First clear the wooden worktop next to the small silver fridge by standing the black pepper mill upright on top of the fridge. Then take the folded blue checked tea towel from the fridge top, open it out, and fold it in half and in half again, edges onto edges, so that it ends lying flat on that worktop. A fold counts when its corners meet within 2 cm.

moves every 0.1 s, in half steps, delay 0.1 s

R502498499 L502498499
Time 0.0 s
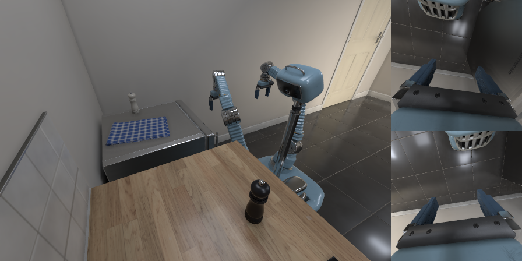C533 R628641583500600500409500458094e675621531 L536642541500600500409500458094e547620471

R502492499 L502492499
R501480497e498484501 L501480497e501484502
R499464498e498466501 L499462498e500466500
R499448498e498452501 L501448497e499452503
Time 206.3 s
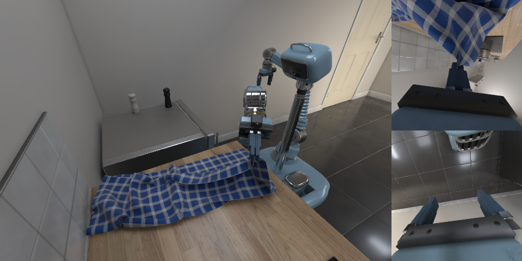C533 R628619583500600500409500458094e675599531 L541582347480532407598500479002e574593469

L523516612498472501500e511528602
L520542606500470500500e509534599
L518556598502470499500e512536588
L516564588503472501500e520534574
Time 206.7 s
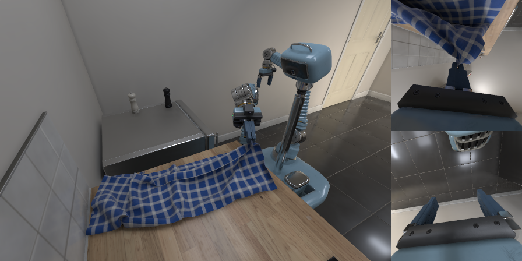C533 R628619583500600500409500458094e675599532 L545586368498530404600500497002e576598489

L516568579503476501500e528532560
L511570567503478501500e528528548
L509570559503480501500e524524537
L503568549501480502500e521516525
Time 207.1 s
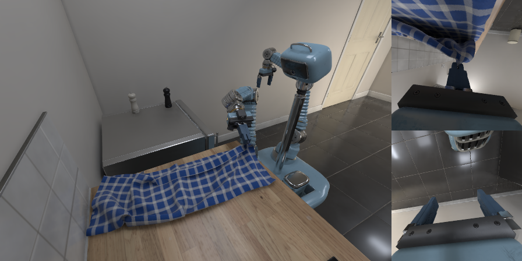C533 R628619583500600500409500458094e675599531 L547599383512530405599500513002e580605502

L499564542500480500500e519510512
L496554533502484499500e514504501
L497540523503488501500e511500496
L498524513503492501500e506498494
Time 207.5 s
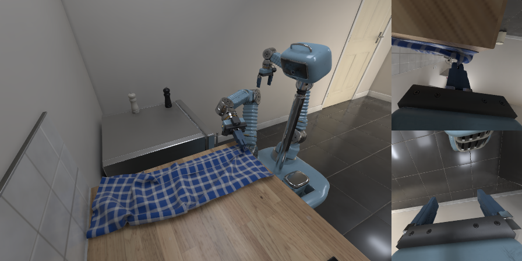C533 R628619583500600500409500458094e675599531 L546612392524530408597500525002e584607506

Le502496496
hold
hold
hold
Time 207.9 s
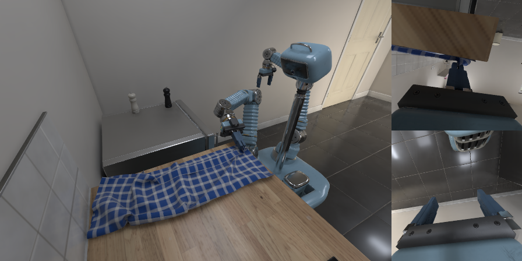C533 R628619583500600500409500458094e675599531 L546613393526530408596500527002e584607505

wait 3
L498494508503500501500e518498492
L496488521505500501500e534496483
L496488533506500503500e546494476
L497492539508500502500e544494477
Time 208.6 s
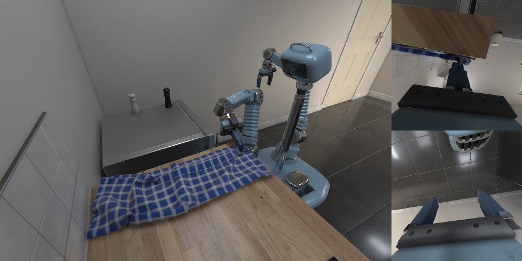C533 R628619583500600500409500458094e675599532 L546613395525532409596500527002e587606503

L496500537507500500500e537496481
L496506530505500501517e527498487
L497506518e518498487
L498502508503500501533e513498486
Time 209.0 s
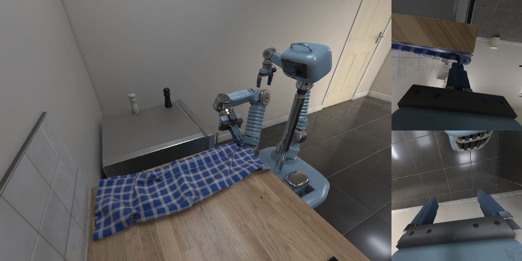C533 R628619583500600500409500458094e675599531 L545612402525536410596500527005e594606500

L498498504e507498489
L499492503
L499488503
L498484501
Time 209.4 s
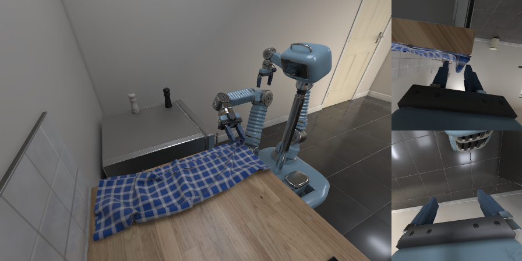C533 R628619583500600500409500458094e675599532 L544613404525537410596500527038e596605498

L500480500505500501500
L502474499511500503500
L509468495519500505500
L512462489525498507507
